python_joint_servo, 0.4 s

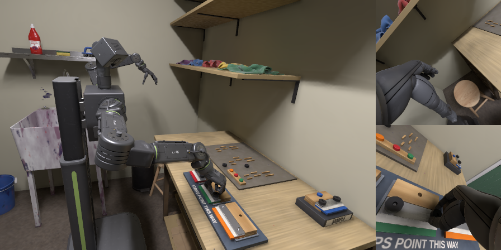R joints 105 99 -120 114 50 -52 58, 426 -498 58, 1 0 -100, 89 -46 1, 9, tips 14 24 104, 14 55 105, 5 38 58, -8 35 52, -18 34 47. L joints 38 119 -15 109 115 -70 10, 378 448 372, 0 0 -100, -100 0 0, 81, tips 13 10 103, 18 -89 104, 3 -90 105, -11 -90 102, -24 -88 86. Torso joints 666. Base. Camera 27 -1065 559, 39 87 -31, 92 -40 6
right.servo_j([1.830, 1.724, -2.102, 1.982, 0.865, -0.910, 1.014])
right.gripper.move(0.009)
right.move_thumb(0.014, 0.024, 0.104)
right.move_index(0.014, 0.055, 0.105)
right.move_middle(0.005, 0.038, 0.058)
right.move_ring(-0.008, 0.035, 0.052)
right.move_little(-0.018, 0.034, 0.047)
left.servo_j([0.669, 2.077, -0.265, 1.896, 2.005, -1.213, 0.172])
left.gripper.move(0.081)
left.move_thumb(0.013, 0.010, 0.103)
left.move_index(0.018, -0.089, 0.104)
left.move_middle(0.003, -0.090, 0.105)
left.move_ring(-0.011, -0.090, 0.102)
left.move_little(-0.024, -0.088, 0.086)
torso.move(0.666)
base.move(0.000, 0.000, 0.000)

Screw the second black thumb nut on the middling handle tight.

right.servo_j([1.831, 1.724, -2.101, 1.981, 0.866, -0.912, 1.013])
right.gripper.move(0.016)
right.move_thumb(0.005, 0.020, 0.104)
right.move_index(0.020, 0.059, 0.105)
right.move_little(-0.018, 0.034, 0.048)
left.servo_j([0.667, 2.077, -0.264, 1.896, 2.005, -1.213, 0.172])
